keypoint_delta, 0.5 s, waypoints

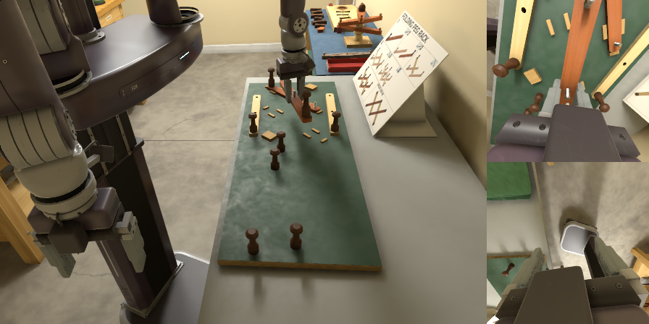R -229 405 302, 0 100 0, -100 0 -4, 94. L 123 503 957, 3 100 0, 98 -3 17, 27. Base. Camera 633, -4 61 79, 100 7 0

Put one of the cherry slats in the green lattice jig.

R500500499500500502500500501 L491575514485498521546500514 B500500500
